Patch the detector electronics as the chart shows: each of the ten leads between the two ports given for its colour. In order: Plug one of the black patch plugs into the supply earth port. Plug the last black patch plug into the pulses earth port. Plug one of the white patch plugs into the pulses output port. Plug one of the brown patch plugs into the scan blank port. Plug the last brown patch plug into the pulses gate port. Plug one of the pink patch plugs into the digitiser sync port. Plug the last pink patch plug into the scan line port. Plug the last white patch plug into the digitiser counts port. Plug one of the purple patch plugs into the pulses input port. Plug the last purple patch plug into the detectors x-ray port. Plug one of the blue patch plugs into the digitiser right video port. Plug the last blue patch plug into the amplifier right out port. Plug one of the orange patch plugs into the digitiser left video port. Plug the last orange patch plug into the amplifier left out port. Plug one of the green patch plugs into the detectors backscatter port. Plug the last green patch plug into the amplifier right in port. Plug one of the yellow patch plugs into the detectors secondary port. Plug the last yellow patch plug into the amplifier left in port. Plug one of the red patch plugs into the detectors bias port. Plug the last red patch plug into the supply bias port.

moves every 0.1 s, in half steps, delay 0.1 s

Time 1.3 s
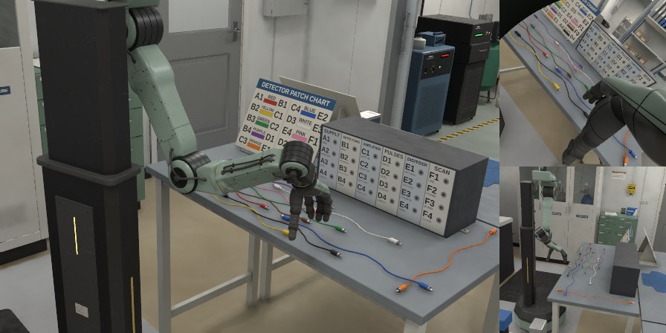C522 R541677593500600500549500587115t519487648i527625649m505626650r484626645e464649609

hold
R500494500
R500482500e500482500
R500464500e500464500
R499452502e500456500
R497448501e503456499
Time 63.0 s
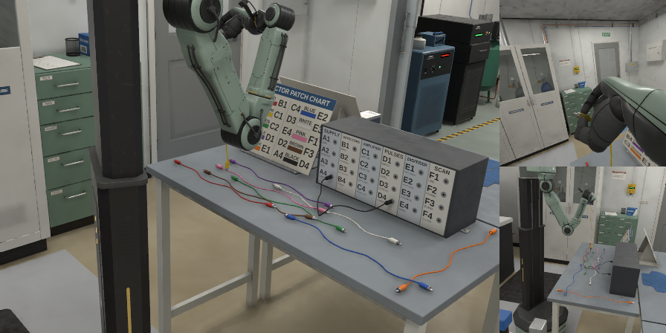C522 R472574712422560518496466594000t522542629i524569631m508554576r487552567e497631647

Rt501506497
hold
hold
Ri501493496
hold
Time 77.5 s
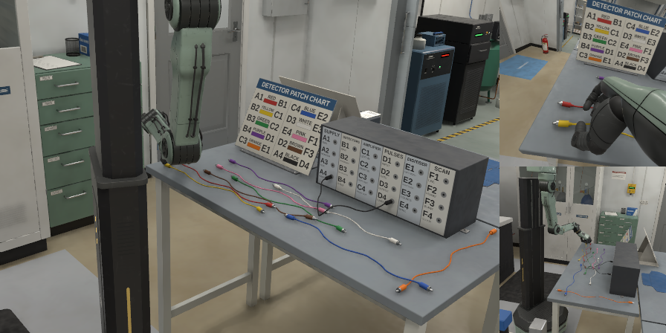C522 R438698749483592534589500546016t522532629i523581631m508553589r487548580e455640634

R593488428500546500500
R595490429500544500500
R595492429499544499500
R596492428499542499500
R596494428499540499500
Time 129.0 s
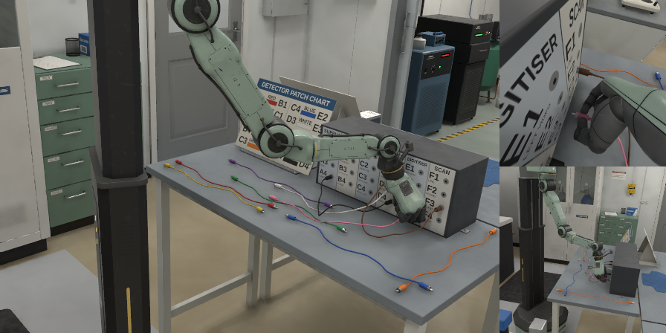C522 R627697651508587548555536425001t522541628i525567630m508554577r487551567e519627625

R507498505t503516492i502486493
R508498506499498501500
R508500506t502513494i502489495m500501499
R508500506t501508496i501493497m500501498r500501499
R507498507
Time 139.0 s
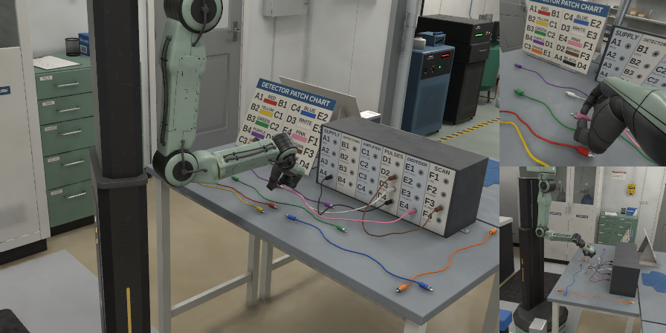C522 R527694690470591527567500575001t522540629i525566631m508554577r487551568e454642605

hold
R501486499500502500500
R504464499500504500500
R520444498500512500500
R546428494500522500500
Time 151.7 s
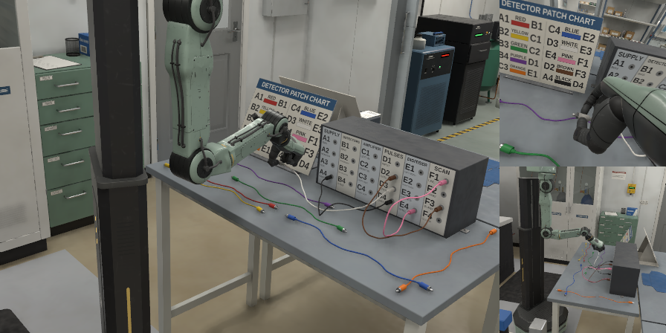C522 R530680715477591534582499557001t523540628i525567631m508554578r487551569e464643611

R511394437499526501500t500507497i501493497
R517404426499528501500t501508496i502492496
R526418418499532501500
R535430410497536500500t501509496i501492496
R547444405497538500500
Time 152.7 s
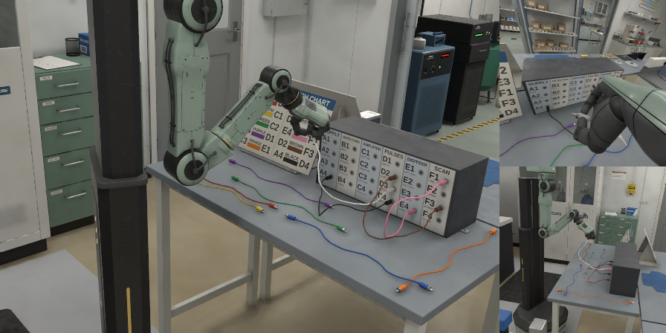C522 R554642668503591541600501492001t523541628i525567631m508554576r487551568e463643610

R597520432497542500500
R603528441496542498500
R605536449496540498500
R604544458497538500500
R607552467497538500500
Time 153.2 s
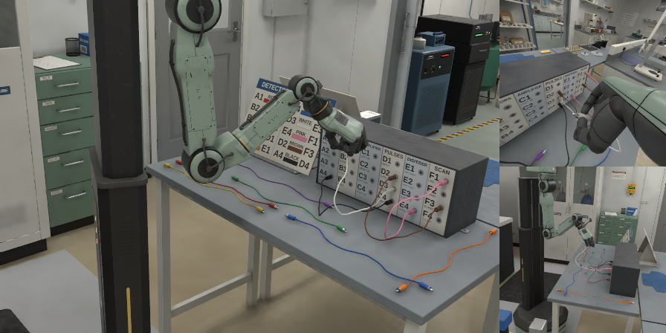C522 R579648653515592537591501459001t523541628i525567631m508554576r487551568e473643615

R606556475497536497500
R601560485497534497500
R597564491497532497500
R587566498499528499500
R575568503499526499500
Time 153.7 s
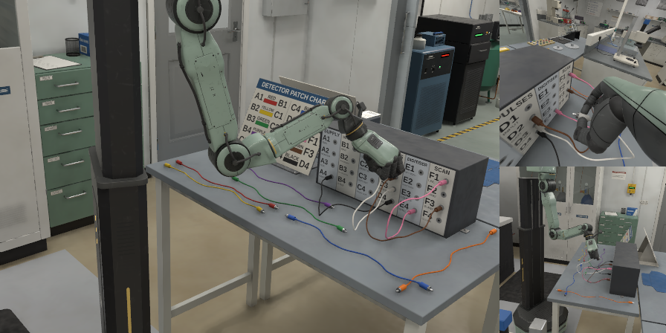C522 R608664647526592529574501432001t523541628i525567631m508554576r487551568e491639621

R566568508497524497500
R556568515499520499500
R543562515499514499500
R526546511499508499500
R512526508
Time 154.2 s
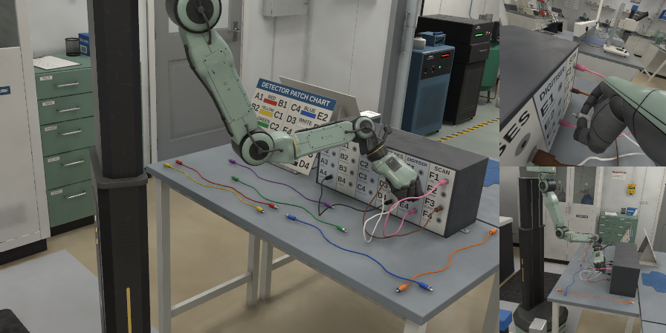C522 R625682649531592523559500419001t523541628i525567631m508554576r487551568e506633627

R505510506
R501502501t501508497i501493497
Rt501505498i501496498
Rt501504498
Ri501496498m500500501r500500501
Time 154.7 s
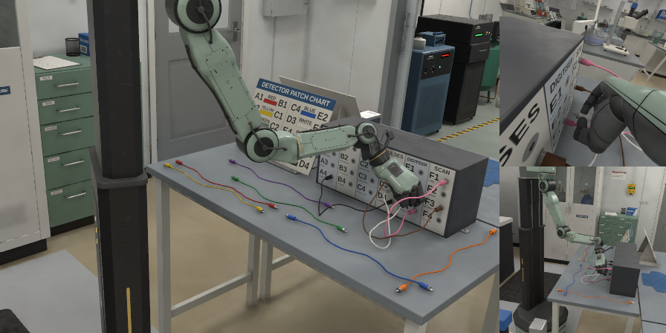C522 R627686650532592523558500419001t523541629i525567631m508554576r487551568e508632629

R500500500
R503498503499500501500t501506497i501494497
R508498506497498503500t500508497i501492497
R511498506497496505500i501492496r500500499
R511498509m500500499
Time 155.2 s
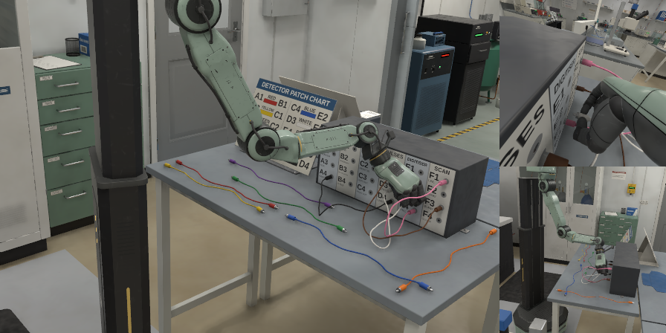C522 R628686651530593522559500419001t523540629i525567631m508554577r487551568e510630630

R509498508t501508496
R507500507
R507498507
R507498505
R505500503
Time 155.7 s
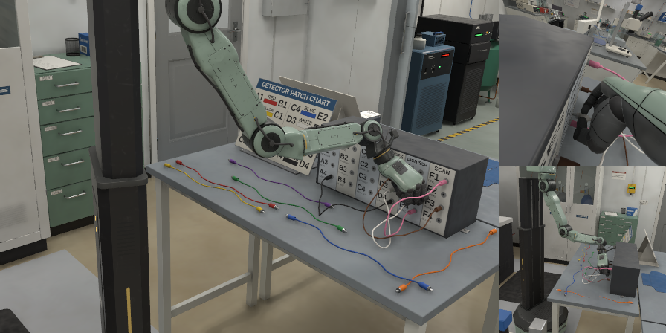C522 R630686653529593521560500420001t523540629i525567631m508554576r487551568e513629631

R503502503
R504500504t501509497
R505498506t501511496i502490495
R505498506t502512495i502489494
R505500506t502514494i502487493
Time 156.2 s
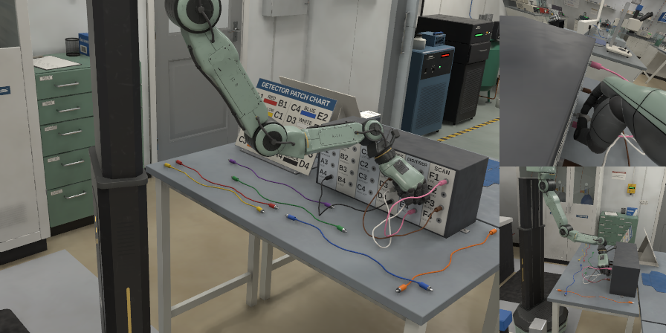C522 R631686654529593521559500420000t522541629i525567631m508554576r487551568e514628631

R507500507t503515493i503486492
R508498509t503517492i503485491
R509498510
R509498510
R512498513i502484490
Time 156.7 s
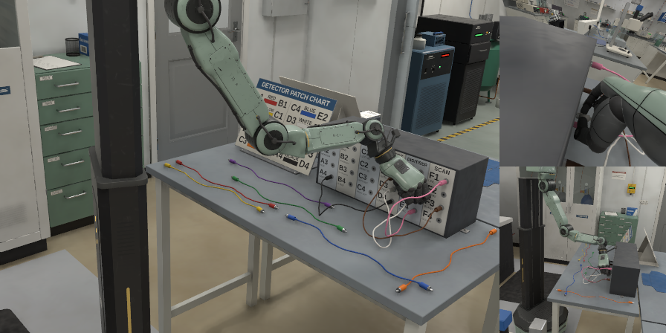C522 R631686654528594521559500420000t522542629i526567631m508554576r487551568e515628632

R513498515
R513498515
R515500516
R515500516
hold
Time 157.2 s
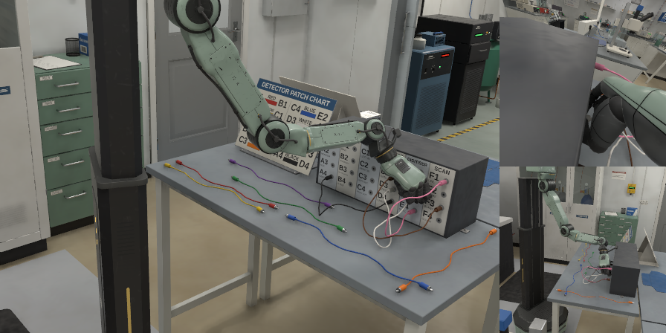C522 R633686655528593521559500419000t520542629i525567631m508554576r487551568e516626633

hold
hold
R505498506t503509496i501491495
R500496500500500500500t500501500i500499500
R495482497t500499500i500501500
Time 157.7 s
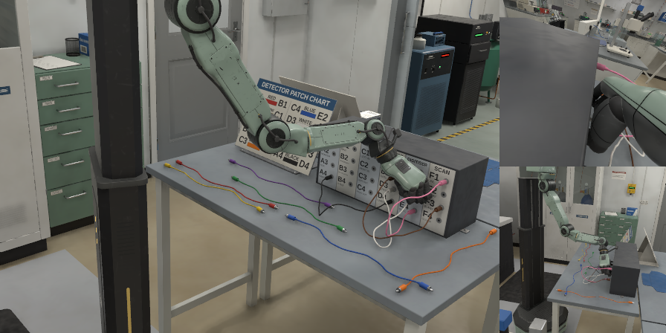C522 R633686655529593521559500420000t520542629i525567631m508554576r487551568e516627633

R489464494500498500500
R475442493500494500500t500498499i500500499
R465426494500490500500t501496500i500505500m500499505r500498504
R450426507500484500500t502493501i499509500m500499507r500497507
R435434523500478500500t501492501i498510499m500500507r500498509
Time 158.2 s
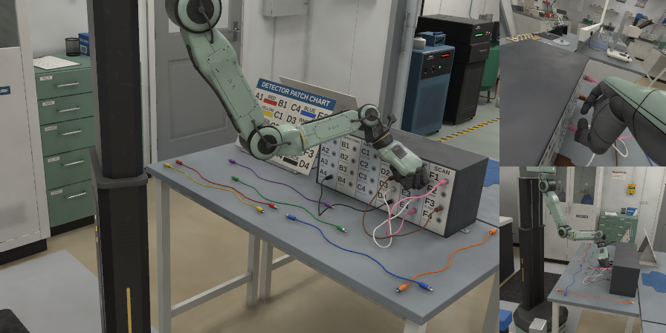C522 R625669655528593524565500424006t521537629i525572631m508553580r487549571e508632629

R421446538500474500500m499500507r500499507
R410460553501470501500t500499499m499500506r500500505
R404474564501468501500m500499505
R404486569501468501500m500500502
R405498574501470501500m500500502r500500501
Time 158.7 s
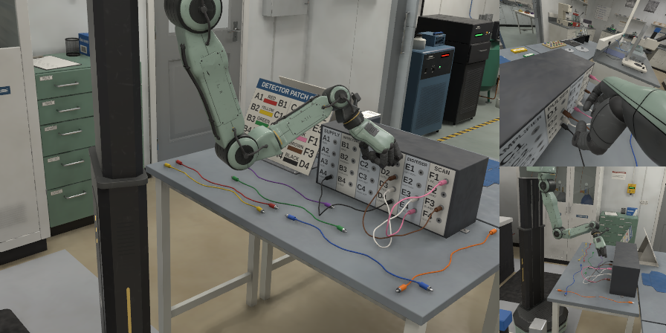C522 R603659667522593530582499442013t522533628i523579630m508552588r487548579e494638627

R405506577501470501500
R408510580501470501500
R408514580503470500500
R408518580503472500500
R409522581501472501500
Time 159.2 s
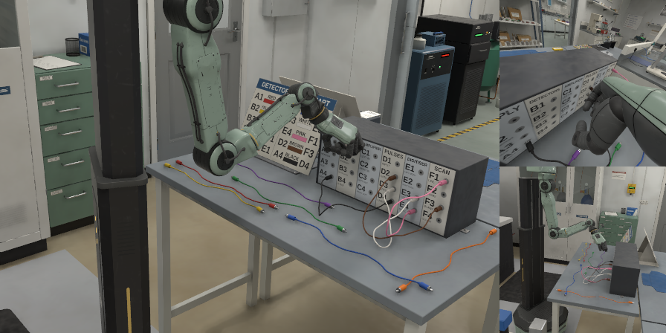C522 R576661689513593535594499467013t522534628i523579630m508552590r487548580e479641623

R412522581501472501500
R412526581503472503500
R413528583504472502500
R413530583503472500500
R412530581501472501500
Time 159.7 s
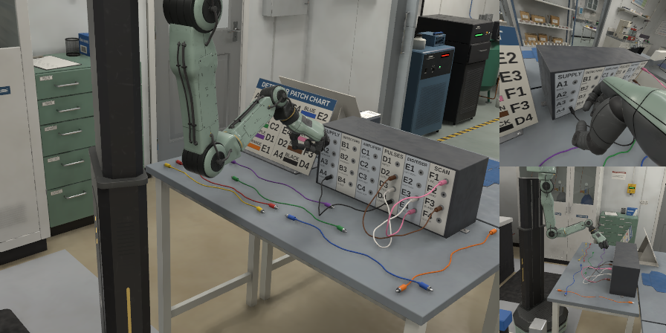C522 R552668711504592538600499492013t522534628i523579630m508552590r487548580e472642621

R415532581503472503500
R416532583504472502500
R416534583501472501500
R416536583501472501500
R416538583503470503500
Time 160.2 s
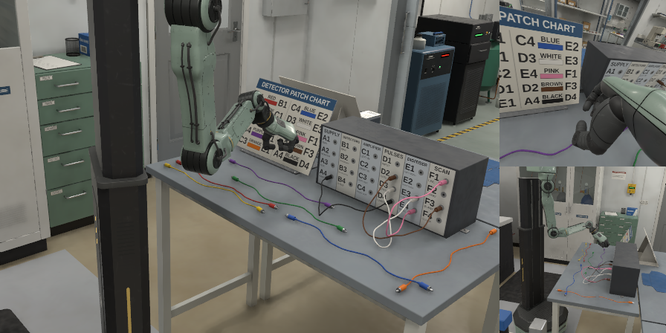C522 R528676734494592538598499518013t522534628i523579630m508552590r487548580e470642624

R416538583503470503500
R417538582503470500500
R417540582503468500500
R420542579503468503500
R432542571503470503500
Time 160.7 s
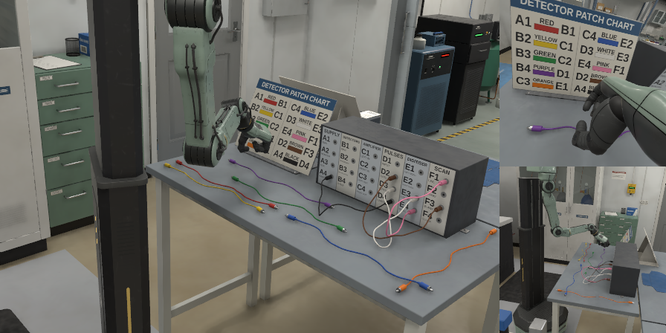C522 R504687756483592535589500545013t522534628i523579630m508552590r487548580e470640634

R447538555501474501500
R467528535501482501500
R486514515
R497504503503498500500
hold
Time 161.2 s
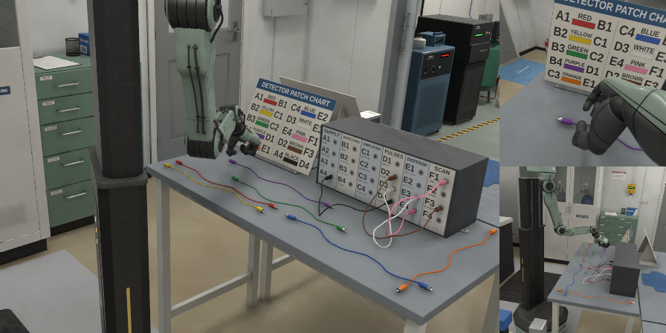C522 R494694767476592532581500559013t522534628i523579630m508552590r487548580e470638642

hold
R492508509500498500500
R483518520
R479528527501496501500
R476534530501496501500
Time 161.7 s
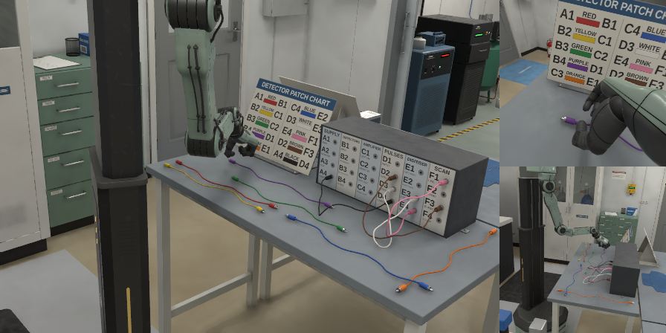C522 R492697769476591532580500560013t522534628i523579630m508552590r487548580e470637644

R482536522
R491534511500498500500
R497528503
R500518500
R500510500
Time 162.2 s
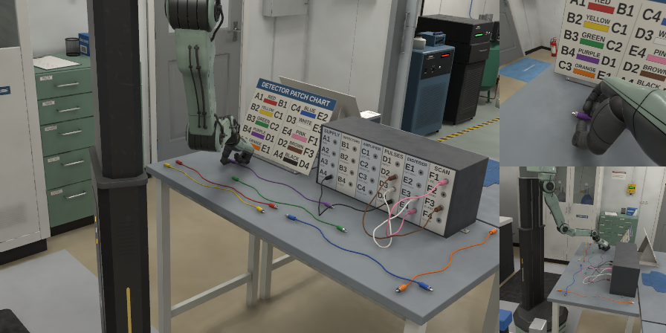C522 R488706773474591532578500562013t522534628i523579630m508552590r487548580e470635650

hold
hold
Rt500501500i500498500
Rt501504500i501495500
hold
Rt500504500i500495500
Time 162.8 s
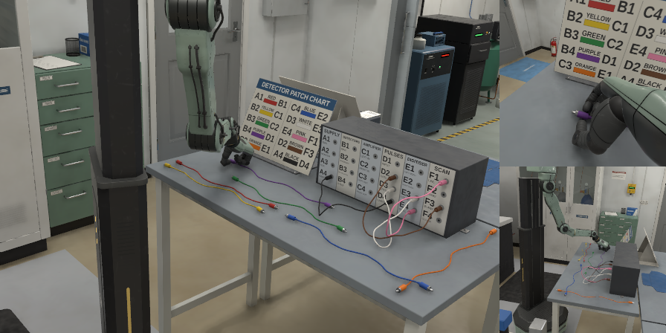C522 R488707773475591532578500562010t522536628i524576631m508552590r487548580e470635651

Ri500495500
Ri501495500
Rt500502500i501495500
Rt500502500i500495500
Rt500503500i500495500
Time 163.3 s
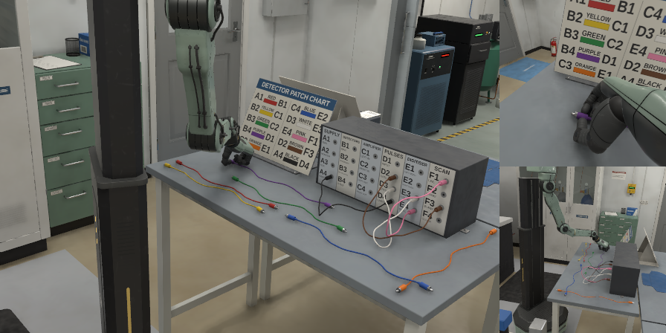C522 R488707773475591532578500562003t522539628i525569631m508552590r487548580e470635651

Rt500500499i500499499
Rt501504498i501496497m500500497r500500497
Rt501507497i501494496m500500496r500500496
Rt501507497
Rt501508497i502492497m500500496r500500496
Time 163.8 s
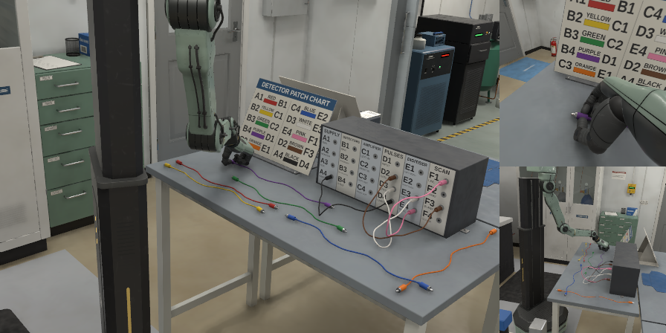C522 R488707773475591532578500562001t522540628i525567630m508553587r487548577e470635651

Rm500500496
Rm500500496r500500497
Rt501508497m500500496r500501497
R500496500i500493496m500500496r500501497
R496484501
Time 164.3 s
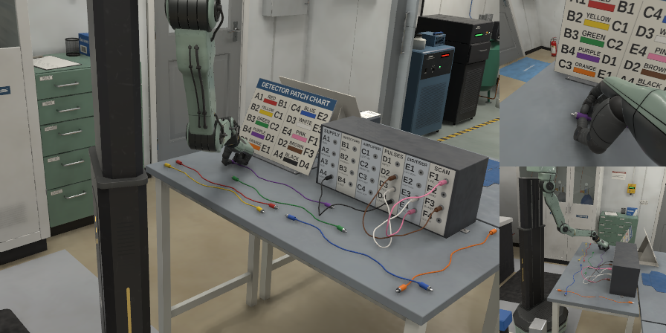C522 R488707773475591532578500562000t522540628i526567631m508553581r487549572e470635651

R489468502m500500497r500501497
R470446508
R450428513m500501498r500501498
R434418516
R422414518500502500500m500501499r500501499
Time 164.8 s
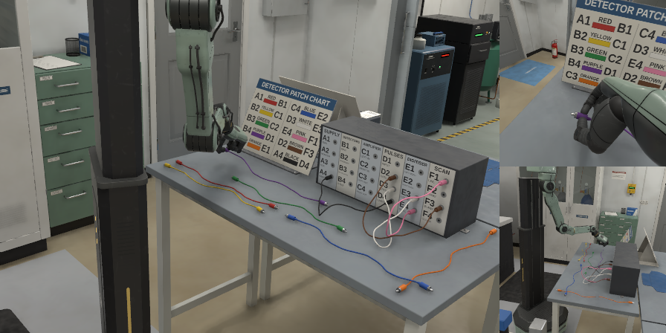C522 R480693775475591532579500562000t522541628i525567631m508553577r487550568e468636649

R417412518
R416412513499502501500
R419410508499504501500
R422406500500504500500
R434400486500506500500
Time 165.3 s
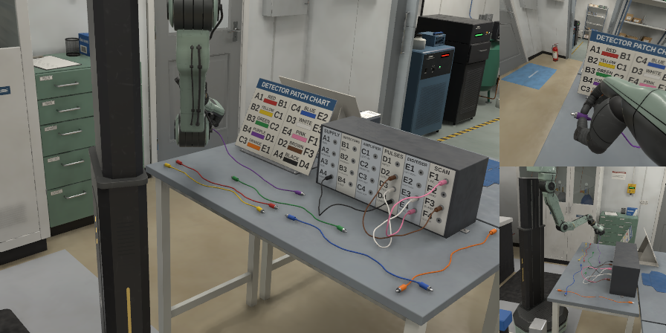C522 R458669778476591534581500559001t522541628i525567631m508554576r487551567e460634654

R453398472499510501500
R484402452497514500500
R517410434497516500500
R547428423499516501500
R568446420499518501500
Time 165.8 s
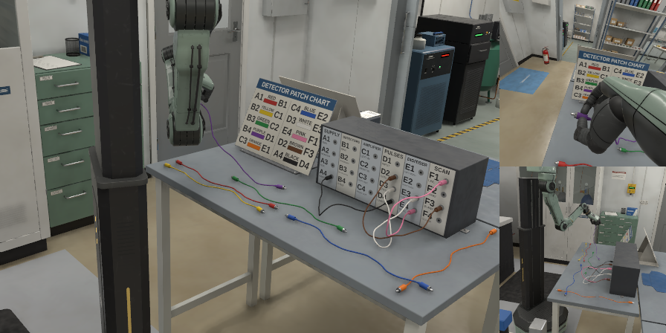C522 R455641764481591537588500547001t522541628i525567631m508554576r487551567e456634652

R580460421497518500500
R588468422497518500500
R592476423497518500500
R595484426497520500500
R596488428497520497500
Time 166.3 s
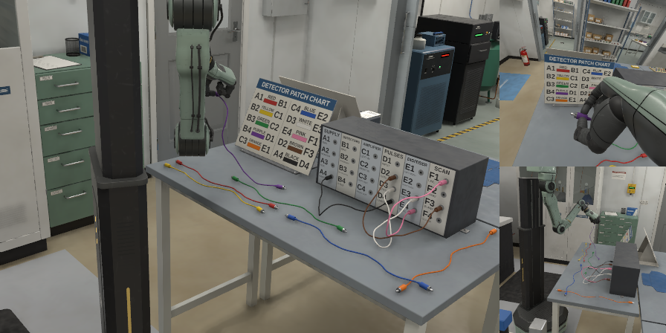C522 R479632743486591539595501531001t522541628i525567631m508554576r487551567e463638642

R598490429497518497500
R599494428499520499500
R600498429499520499500
R602500431499520499500
R602502431499520499500
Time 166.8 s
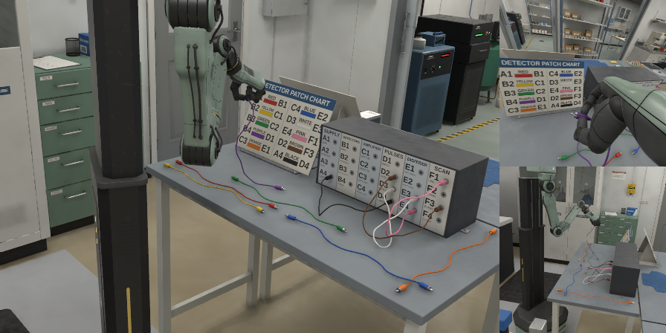C522 R504631725493591541599500516001t522541628i525567631m508554576r487551567e468640634

R602504431499522499500
R603506432499522499500
R603508435497522497500
R603510435497524497500
R603514435499524499500
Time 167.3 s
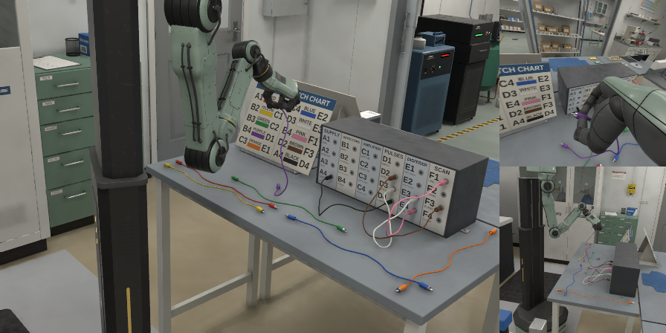C522 R532632707501591541600501496001t522541628i525567631m508554576r487551567e472642627

R603514435499524499500
R603516438499524499500
R603518438499526499500
R603522438497528497500
R604524439497528497500
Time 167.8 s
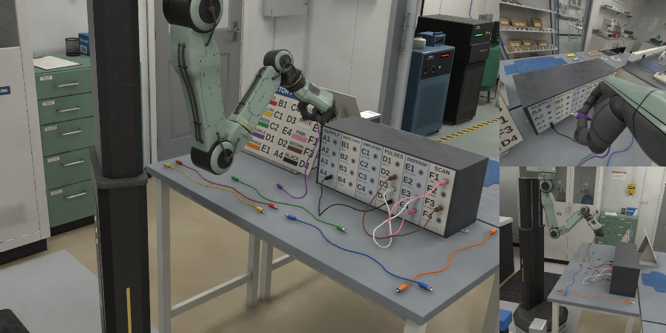C522 R560636690509592539597501474001t522541628i525567631m508554576r487551567e478641625

R603528441499530499500
R604530442499532499500
R602536444497534497500
R601540448497534497500
R596548452499538499500
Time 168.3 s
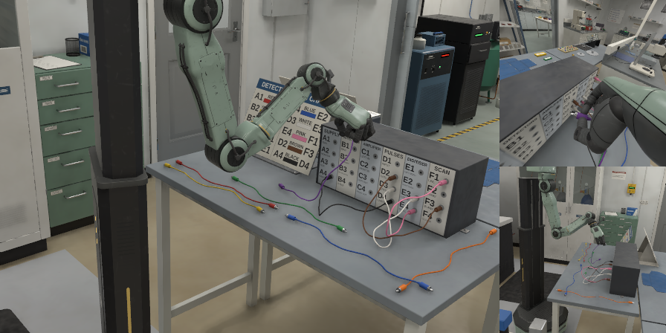C522 R589645674520592534585501448001t522541628i525567631m508554576r487551567e487639627

R593554457499540499500
R581560471499540499500
R566562481499538499500
R544552493497526497500
R524536503497516497500
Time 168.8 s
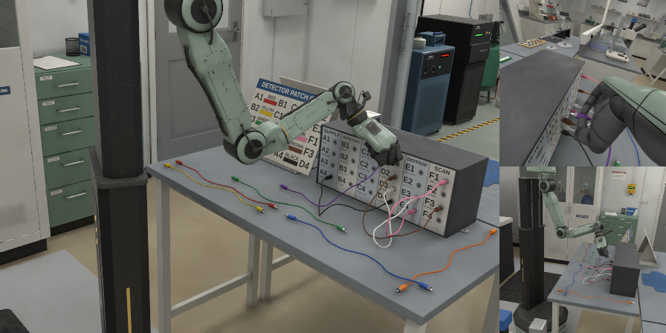C522 R611661666529592525563501422001t522541628i525567631m508554576r487551567e499635631

R510518505
R504504502
hold
hold
hold
R504502504500498500500t501510495i502491495
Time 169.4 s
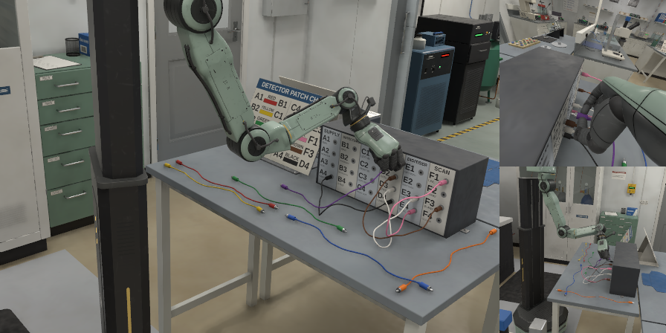C522 R613664666531592523559500419001t522541628i525567631m508554576r487551567e502634633

R508500506500496503500t502515492i503487492
R507500505t502516492i503486492
R507500505t502517492i502485492
R505500506
R505498506
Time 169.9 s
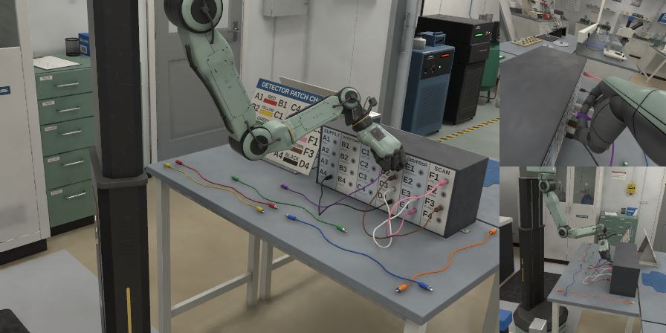C522 R615664667530593523560501420000t522541628i524567631m508554576r487551567e503633634

R504500504
R504500504
R505500503
R505498503
R504498504
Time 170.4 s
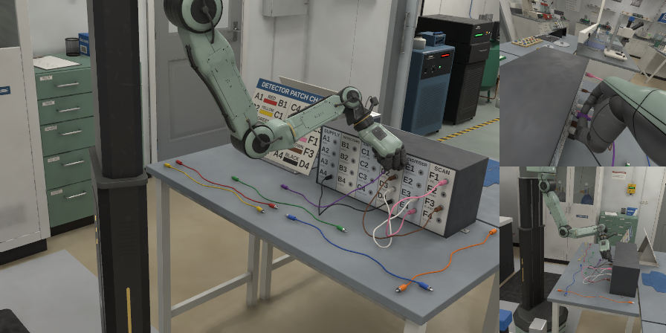C522 R616664669530593523560500420000t522542629i525567631m508554576r487551567e505632635

R504500504
R505500506
R505500506
R507500507
R508500509
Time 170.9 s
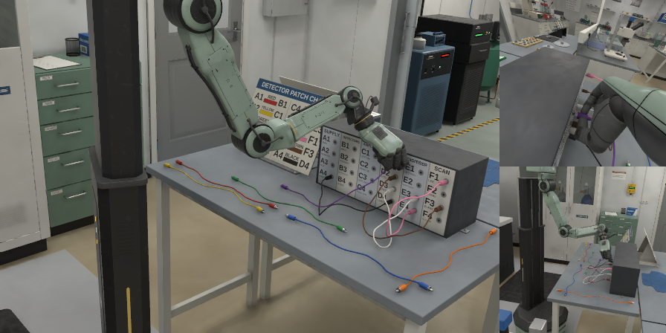C522 R616664669530593523560501420000t521542628i525567631m508554576r487551567e505632635

R509498510
R511498512
R512500513500498500500
R513500515
R515500516
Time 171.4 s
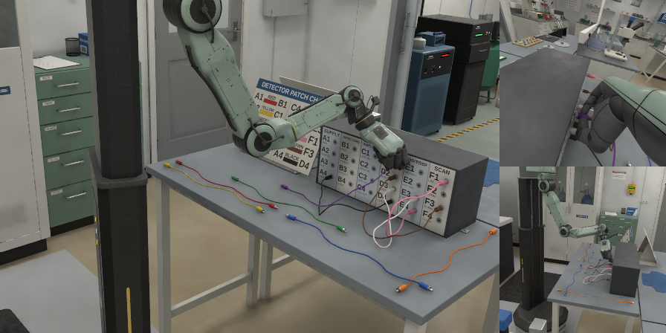C522 R617664670530593523561501420000t520542628i524567631m508554576r487551567e507631636

R513500515
hold
hold
R505500506500500500500t503508496i502492495
R499498501t501500500i500499500
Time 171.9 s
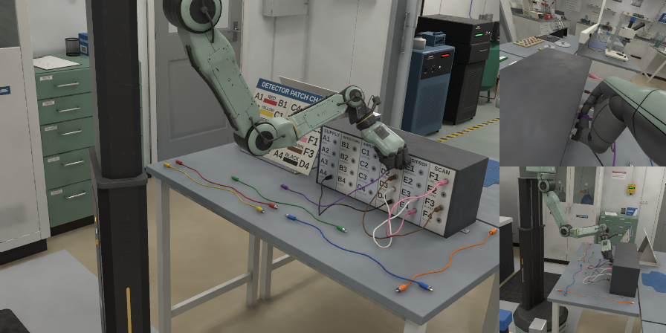C522 R618664670530593523561501420000t520542628i524567631m508554576r487551567e507631636

R489482499500492500500t500499500i500501500
R472466501500482500500
R440474516500466500500t499498500i500500499
R413492532500452500500t500497500i500503499m500499503r500499502
R403508541500448500500t501494500i499507499m500499507r500499506
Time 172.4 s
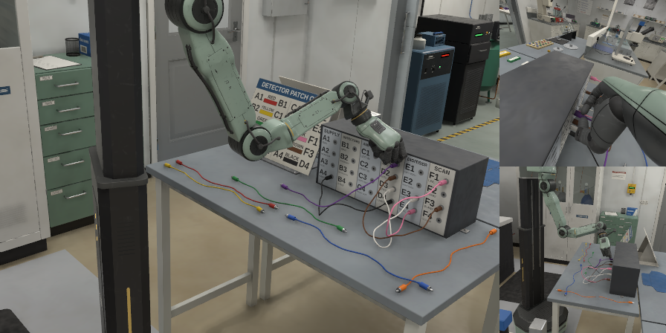C522 R611659672526592528572501430001t520541628i524569631m508554576r487551567e501634633

R402522547501450499500t502491502i499509499m500500507r500498509
R402530549503452500500i499507500m500500507r500498508
R402534549501452501500t501498500m500500507r500499506
R405536550501454501500
R404538551503454500500r500500502
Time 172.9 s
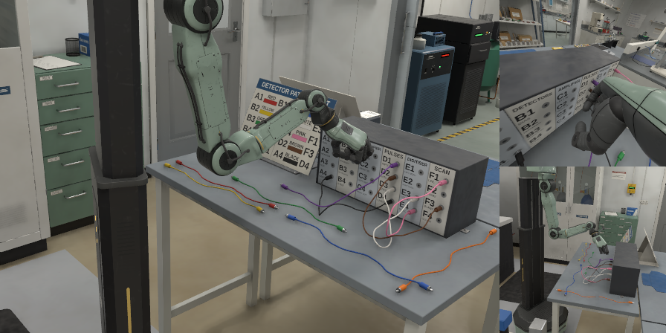C522 R583665685512592536595500470015t522532630i523578631m508553586r487548577e480641622

R406542551503454500500
R408546550504454502500m500500501
R411552550504454502500
R413558550501454501500
R419564548501456501500
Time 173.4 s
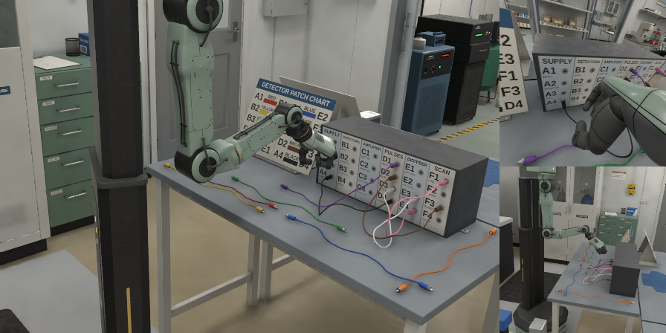C522 R557677699495592539599500513013t522533629i523579631m508553589r487548579e467643613

R432568541504460502500
R454564533504468502500
R473554521501480501500
R488532511
R497510503501498501500
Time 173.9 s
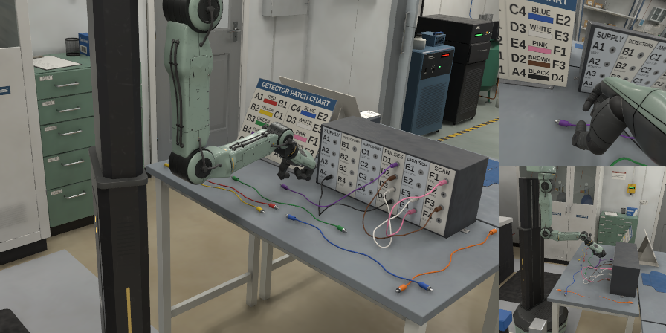C522 R541693709482592536590500544013t522533629i523579631m508553589r487548579e465643611

hold
R499500499
hold
hold
R495508510500498500500
